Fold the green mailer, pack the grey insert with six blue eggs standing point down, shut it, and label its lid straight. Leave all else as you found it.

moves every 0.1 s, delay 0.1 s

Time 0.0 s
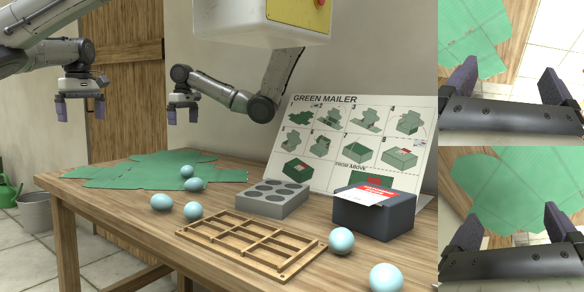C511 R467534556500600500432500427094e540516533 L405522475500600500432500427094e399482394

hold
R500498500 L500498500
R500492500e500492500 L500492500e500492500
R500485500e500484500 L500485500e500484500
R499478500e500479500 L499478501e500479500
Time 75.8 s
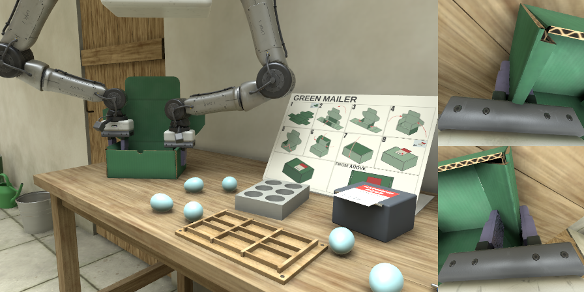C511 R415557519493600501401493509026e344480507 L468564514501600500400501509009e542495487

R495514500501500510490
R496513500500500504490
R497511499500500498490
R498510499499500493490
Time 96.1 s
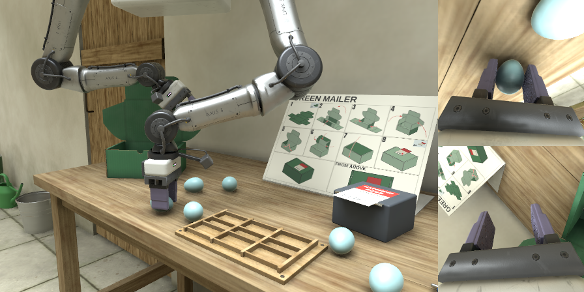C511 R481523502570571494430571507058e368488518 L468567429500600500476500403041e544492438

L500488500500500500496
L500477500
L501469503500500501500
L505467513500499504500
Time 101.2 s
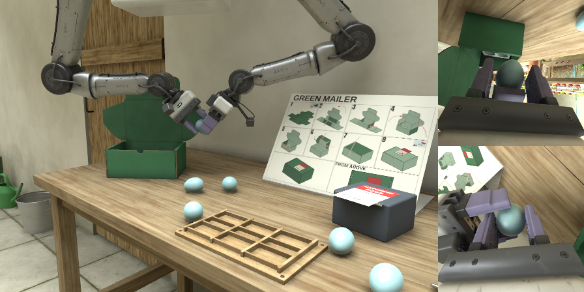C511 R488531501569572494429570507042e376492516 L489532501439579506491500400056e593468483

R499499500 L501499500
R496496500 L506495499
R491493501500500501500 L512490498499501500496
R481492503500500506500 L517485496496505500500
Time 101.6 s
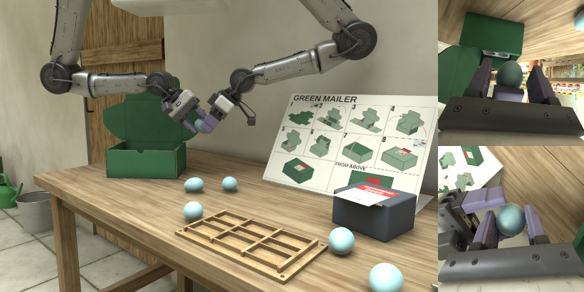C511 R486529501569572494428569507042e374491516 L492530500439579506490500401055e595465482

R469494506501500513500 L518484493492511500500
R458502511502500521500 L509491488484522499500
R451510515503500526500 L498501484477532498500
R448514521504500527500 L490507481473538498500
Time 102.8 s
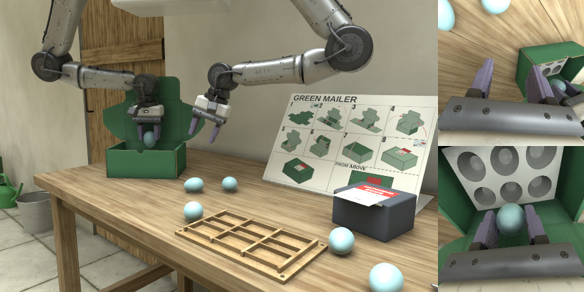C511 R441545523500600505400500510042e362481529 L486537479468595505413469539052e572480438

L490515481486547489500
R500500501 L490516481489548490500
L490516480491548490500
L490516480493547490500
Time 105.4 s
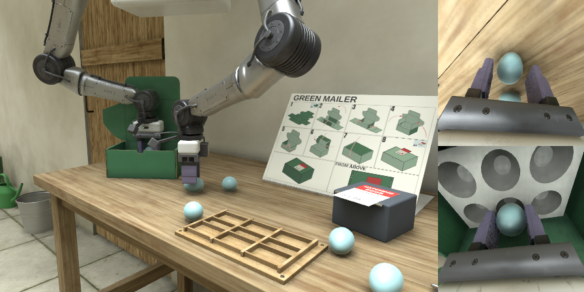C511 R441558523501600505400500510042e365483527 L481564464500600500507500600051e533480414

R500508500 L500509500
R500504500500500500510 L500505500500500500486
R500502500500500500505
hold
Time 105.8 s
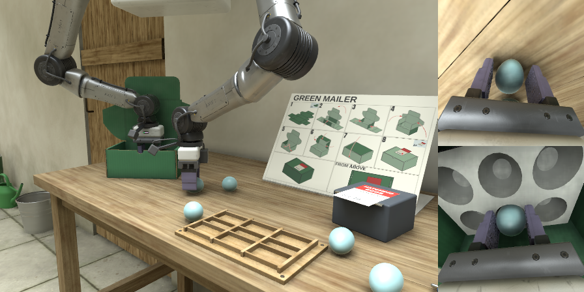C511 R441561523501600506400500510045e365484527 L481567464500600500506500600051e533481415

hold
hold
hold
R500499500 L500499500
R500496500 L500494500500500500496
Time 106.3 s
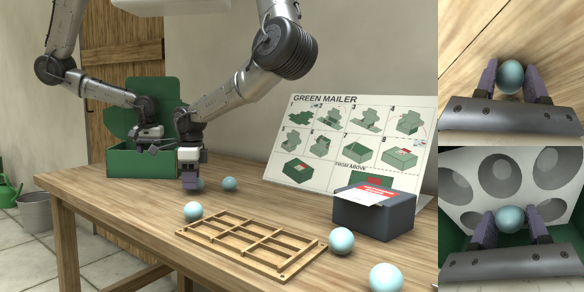C511 R441561523501600506400500510047e365484527 L481567464500600500506500600041e533481415

R500492500500500500511 L500486500
R500485500 L500475500500499501500
R500476500 L501467501500496501500e513493494
R501467498499500499500 L502467505502485503500
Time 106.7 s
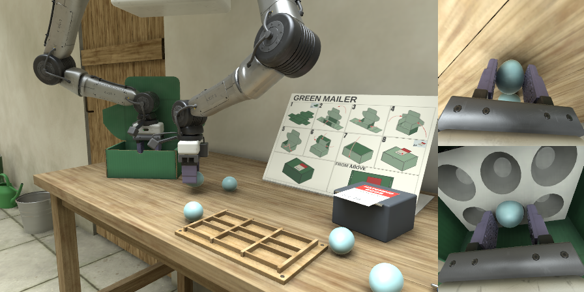C511 R441554523501600505400500510058e363483528 L481557464499600500504500600041e536478412

R505462495499500496500 L504473511504473506500
R513462486498500490500 L506480515506462508500
R522463476496500483500 L506484517507454510500
R530466468495500477500 L506485518508451511500
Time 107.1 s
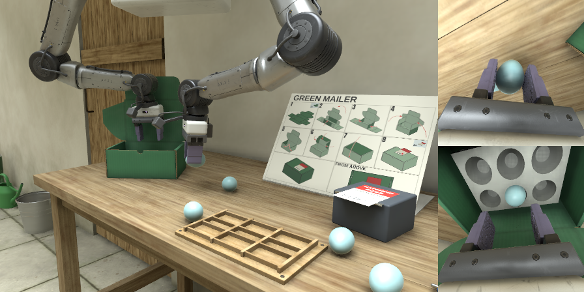C511 R445540519511599503401511510058e359480527 L483548469489599505461491592041e553480421

R536469465495501473500 L507485518510450510500
R542475467496501473500 L507487517513451509500
R546480472496500475500 L507488517516452510500
R548485477497500477500 L507489518518453510500
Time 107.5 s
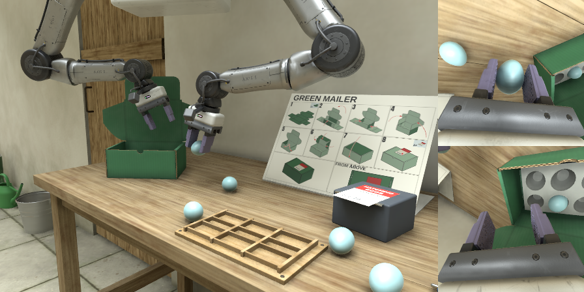C511 R461527504547588496412548508058e360483519 L485542476470595506413470538041e573480440

R546489480498500480500 L507489518519453509500
R534492485499500485500 L506489518521454509500
R522495491499500490500 L507490518523454508500
R510498497 L507492518525456506500
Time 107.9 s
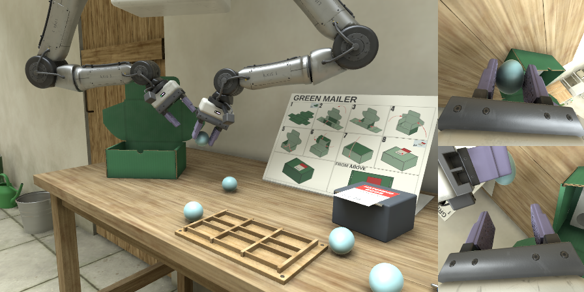C511 R478523496569572494428569507058e366488514 L489537484453588507417458464041e587474459

L507492518526457504500
L507493517527458504500
L506494516527460504500
L500495513522468503500
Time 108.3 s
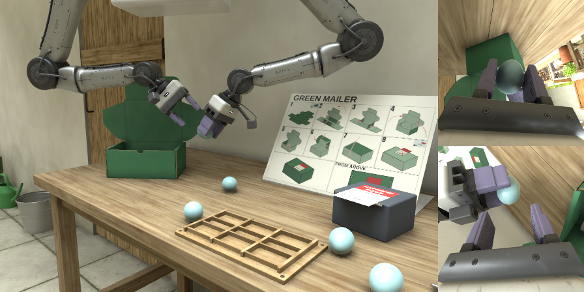C511 R480522496570571494429571506058e367488513 L492534491442581507462481410041e594467475

L493496510516477502500
L489498506509487501500
L490499503
R500500499 L494500501
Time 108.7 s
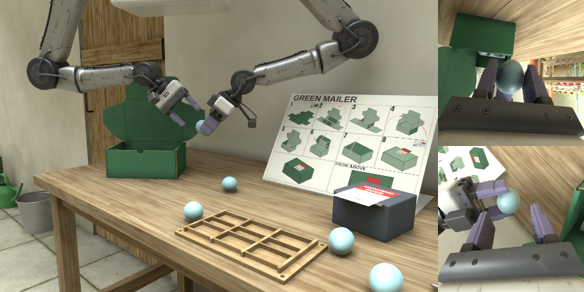C511 R480523496570571493429570506058e367488513 L489532495439579506491500400041e593467483

L498500500500500500500
hold
hold
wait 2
Le499503489
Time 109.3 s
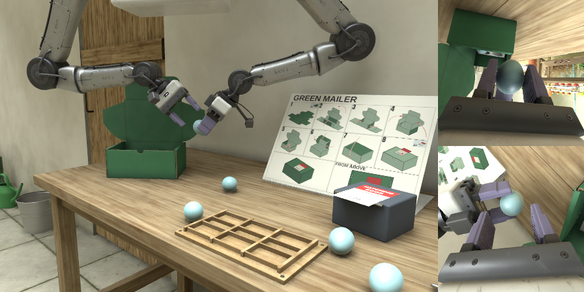C511 R480523496570571493429570506058e367488513 L488532495439579506491500400041e593468483

Le498505480
Le498505478
Le497505479
Le498504484
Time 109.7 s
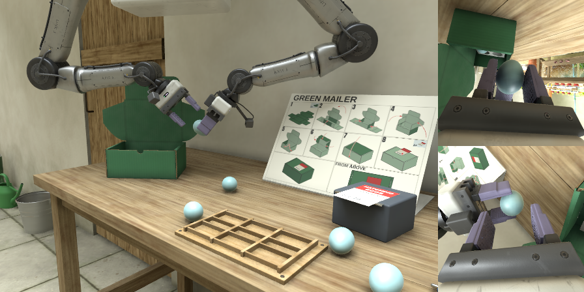C511 R480523496570571493429570506058e367488513 L488532495439579506491500400041e592470475

hold
hold
hold
R503503500
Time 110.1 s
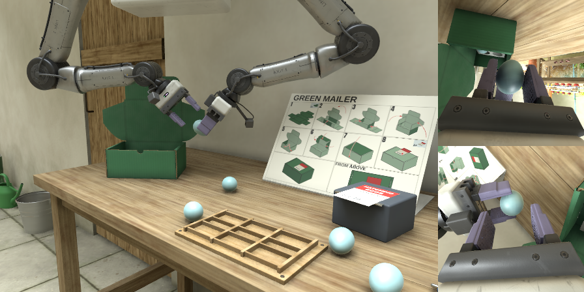C511 R480523496570571493429570506058e367489513 L488532495439579506491500400041e592470473

R506507500
R509511500
R512513499
R512513499
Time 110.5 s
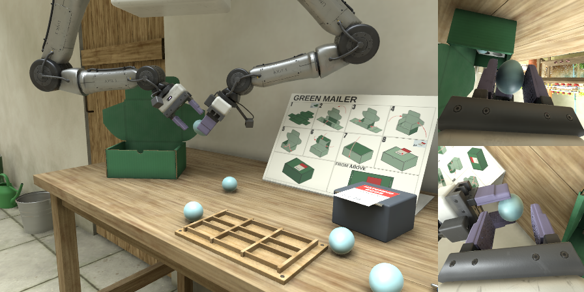C511 R484528496570571493429570506058e370490513 L488532495439579506491500400041e592470473

R510511499
R507508499
R504504499
R502502500
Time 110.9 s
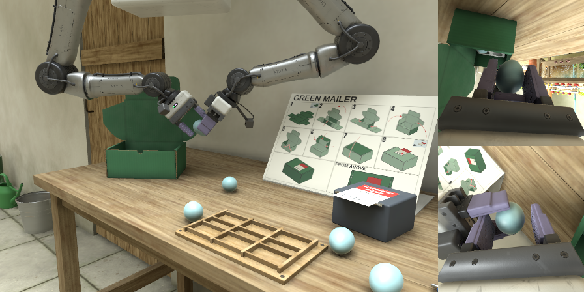C511 R487530495570571493429570506058e374492512 L488532495439579506491500400041e592470473

hold
hold
R500499500500500500481
hold
hold
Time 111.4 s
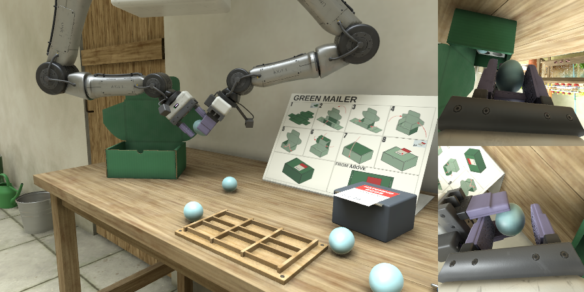C511 R487531495570571493429570506058e374492512 L488532495439579506491500400041e592470473

hold
hold
R500501500500500500494
hold
hold
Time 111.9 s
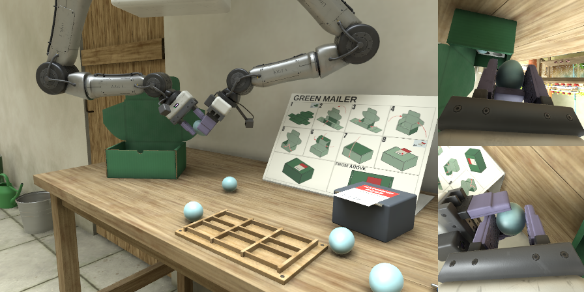C511 R487531495570571493430571506042e374492512 L488533495439579506491500400041e592470473

hold
L500499500500500500515
hold
hold
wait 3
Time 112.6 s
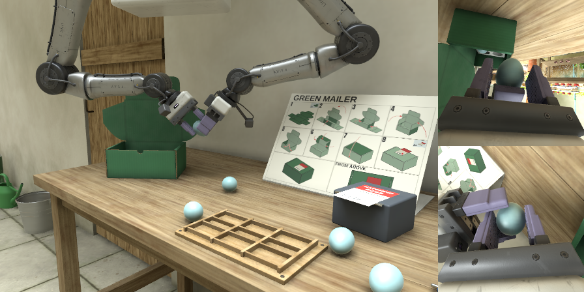C511 R487531495570571493429570506042e374492512 L488532495439579506491500400056e592470473

R497497500 L503498500
R492493501500500501500 L509493499
R482492506501500506500 L515488494500499499496
R470493513501500514500 L520485486501498498500
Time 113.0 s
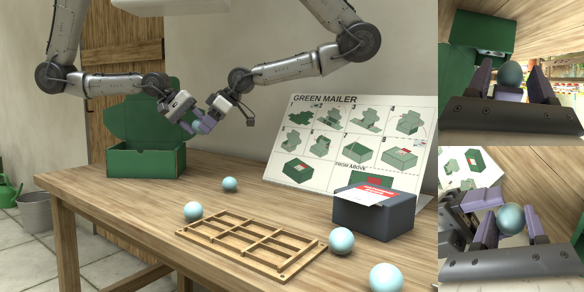C511 R483528496568574494427568507042e371491513 L492529494439579505491500400056e595467472

R457501519502500523500e486488521 L517490471502497495500
R448511522503500530500 L507502454502495491500
R440518520503500532500 L498512442502494488500
R437521515502500531500 L493516437503493487500
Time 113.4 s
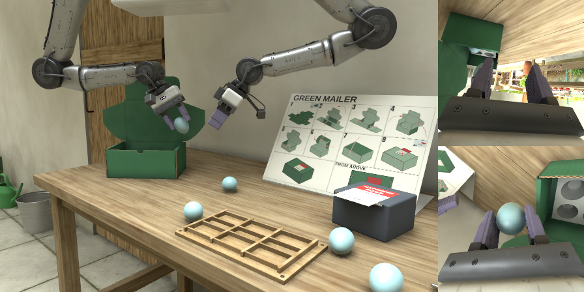C511 R465531504539592497408539508042e365486521 L496528480447585504497503400052e596464461

R442523511502500527500 L493518435503493486500
R452526508502501522500 L494520434502492484500e476516462
R467525505501501515500 L495522436501492483500e472517463
R483520502500500508500 L495523436501492482500
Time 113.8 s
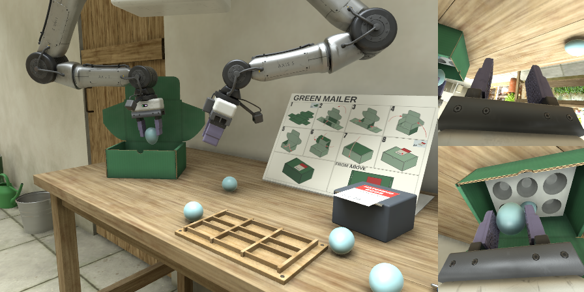C511 R442541509504600499401504510042e361482523 L493537452466594502509506401052e585471445

R495513501 L495523438500492482500
L495523440500492482500
R500501500 L496520449500493485500
L497513464500495490500
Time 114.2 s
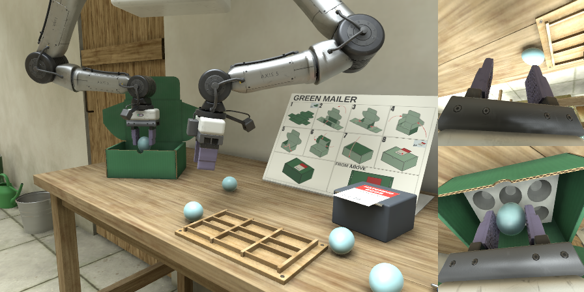C511 R440546509500600499400500510042e361483522 L491547425492600501522502403052e571478433

L499507480499497494500
L500503493499499497500
hold
hold
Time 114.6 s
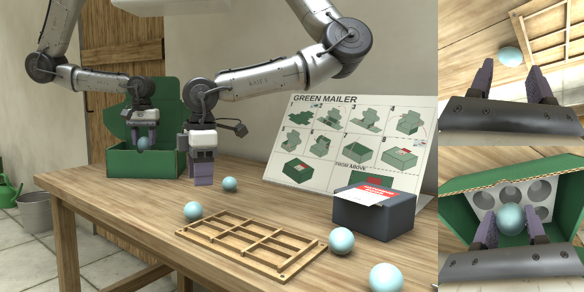C511 R440546509500600499400500509042e361483522 L490549417500600500526500403052e567479431

R500502500 L499501500500492500500
R500504500 L498501500500482500500
R500507500 L497502501500469500500
R500509500 L496504501500458500500
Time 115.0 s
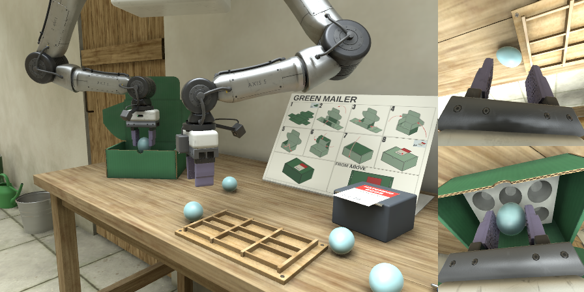C511 R440547509500600499400500509042e361483522 L489550417500600500544500410052e566481435

R500512500 L495505501500452500500
R500515500 L495504501500449500500e491514525
R500515500 L495504501500448500500
R500514500 L496504500500449500500
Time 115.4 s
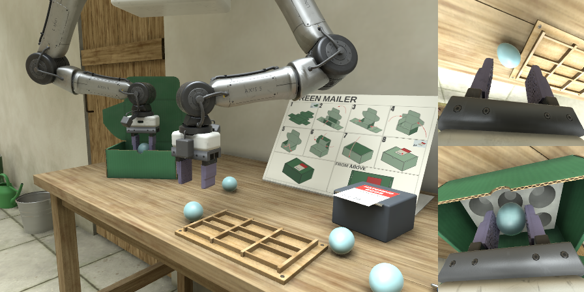C511 R440553509500600499400500509042e362484521 L487552418500600500593500462052e562488446

R500513500 L495508501500454500500
R500512500 L496512501499461500500
R500510500 L498519500499474500500
R500508500 L499526500500487500500
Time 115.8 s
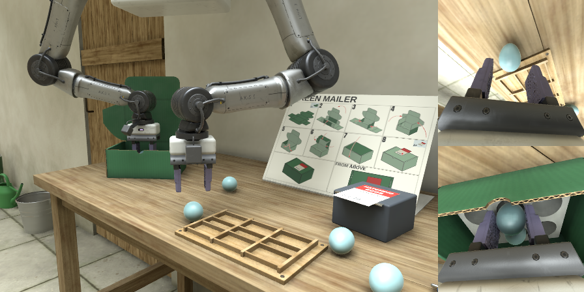C511 R440558509500600499400500509042e364485521 L486556418500600500597500525052e556493457

R500505499 L500525500
R500504499 L500520500500499500500
R500503500 L500513500e497501497
R501502500500500500510 L499507500500500500486
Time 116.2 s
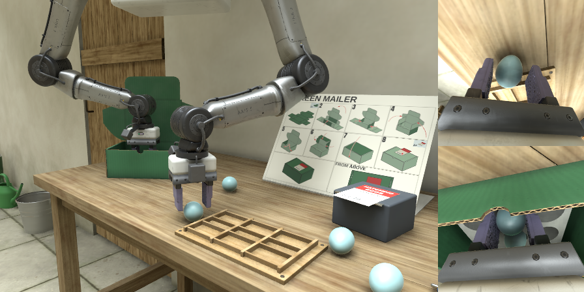C511 R440561509500600499400500509042e364485520 L486566418500600500595500532052e552494457

R500500500500500500505
hold
L500500500
hold
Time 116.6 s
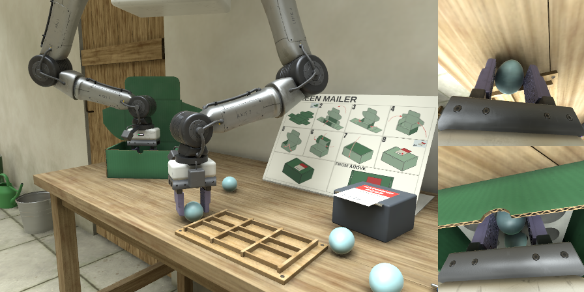C511 R440561509500600499400500510051e364485520 L485567418500600500595500532041e552494457

hold
L501499500500500500496
R500497500 L501494500
R500491500500500500512 L500487500
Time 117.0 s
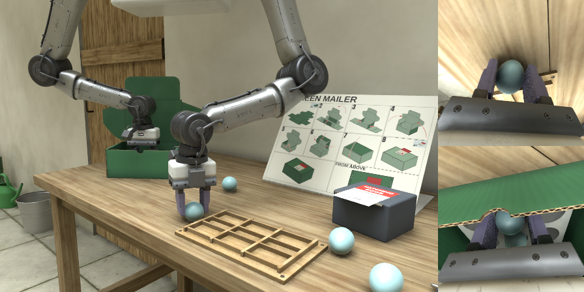C511 R440561509500600499400500510047e364485520 L486566418500600500595500532041e553494457

R500481500 L499477501499501500500
R501471500 L500470504499503501500
R505462499500500496500 L502468514499510504500
R512456498500500491500 L503471526497519507500
